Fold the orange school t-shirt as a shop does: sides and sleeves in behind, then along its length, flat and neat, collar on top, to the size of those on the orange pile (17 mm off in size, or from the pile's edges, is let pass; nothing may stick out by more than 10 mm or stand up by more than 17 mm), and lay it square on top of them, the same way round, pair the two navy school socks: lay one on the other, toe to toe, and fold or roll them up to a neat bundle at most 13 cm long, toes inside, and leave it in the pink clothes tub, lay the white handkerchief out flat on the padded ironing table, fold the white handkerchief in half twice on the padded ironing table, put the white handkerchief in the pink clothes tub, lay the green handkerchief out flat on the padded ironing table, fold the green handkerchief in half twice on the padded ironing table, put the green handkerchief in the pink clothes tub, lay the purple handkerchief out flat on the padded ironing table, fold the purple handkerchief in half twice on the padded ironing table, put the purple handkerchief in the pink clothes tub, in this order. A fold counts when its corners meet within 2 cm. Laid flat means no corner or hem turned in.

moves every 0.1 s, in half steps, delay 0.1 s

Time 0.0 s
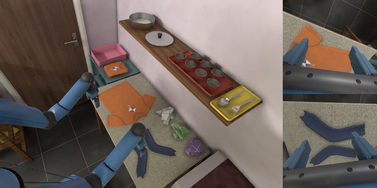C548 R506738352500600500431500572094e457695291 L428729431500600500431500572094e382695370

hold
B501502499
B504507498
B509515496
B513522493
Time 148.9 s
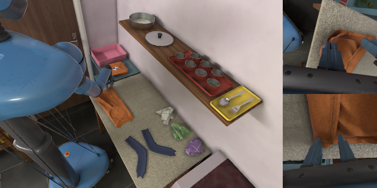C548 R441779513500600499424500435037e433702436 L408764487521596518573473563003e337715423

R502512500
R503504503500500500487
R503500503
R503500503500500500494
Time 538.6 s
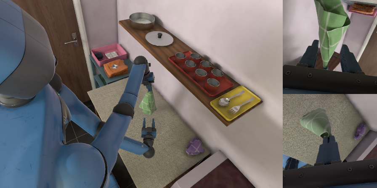C548 R525693435534594500593466490002e487653359 L526737406503503600400500503050e455698359

hold
hold
hold
hold
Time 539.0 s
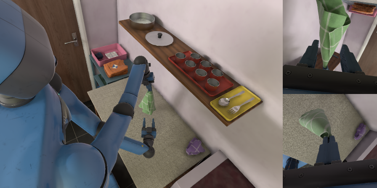C548 R525693435534594500593466490002e487653359 L526737406503503600400500503050e455698359

hold
hold
hold
hold
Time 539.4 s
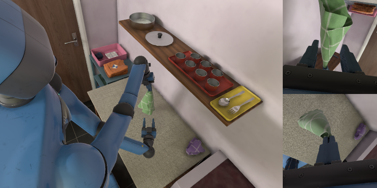C548 R525693435534594500593466490002e487653359 L526737406503503600400500503050e455698359

hold
hold
hold
hold
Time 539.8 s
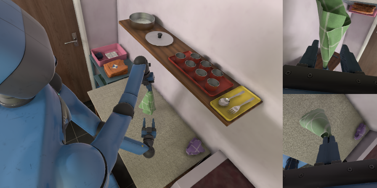C548 R525693435534594500593466490002e487653359 L526737406503503600400500503050e455698359

hold
hold
hold
hold
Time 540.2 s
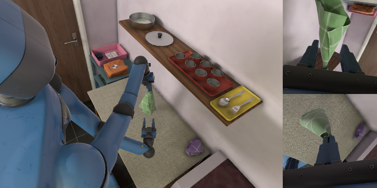C548 R525693435534594500593466490002e487653359 L526737406503503600400500503050e455698359

hold
hold
hold
hold
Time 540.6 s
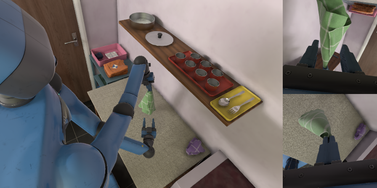C548 R525693435534594500593466490002e487653359 L526737406503503600400500503050e455698359

hold
hold
hold
hold
